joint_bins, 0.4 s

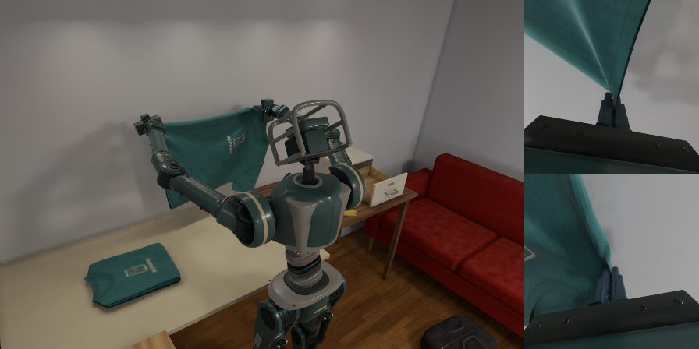R joints 108 33 -105 47 -102 17 -62, 810 -312 1366, 98 10 -14, 14 -1 99, 4. L joints 108 31 -101 45 -102 20 -140, 811 295 1387, 98 -11 -14, 7 96 -26, 2. Torso joints 501. Base. Camera -744 755 1944, 72 -52 -46, -57 -82 5

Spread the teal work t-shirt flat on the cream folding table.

111 154 139 176 47 141 199 0 122 154 117 180 57 134 207 0 127 128 128 128
